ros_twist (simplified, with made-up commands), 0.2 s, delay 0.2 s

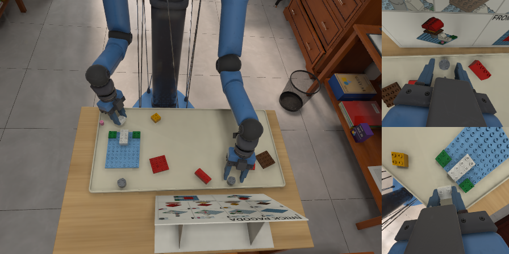R 398 -208 59, 15 23 -96, 83 -55 0, 31. L 662 229 57, 39 -8 -92, -21 -98 0, 52. Base. Camera 986 -70 949, -52 14 -84, 8 99 12

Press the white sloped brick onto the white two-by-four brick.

right_twist: {linear: {x: 0.082, y: 0.016, z: 0.018}, angular: {x: -0.02, y: -0.01, z: -1.19}}
right_gripper: {position: 0.001}
left_twist: {linear: {x: 0.000, y: 0.000, z: 0.000}, angular: {x: 0.00, y: 0.00, z: 0.00}}
left_gripper: {position: 0.052}
cmd_vel: {linear: {x: 0.000, y: 0.000}, angular: {z: 0.00}}
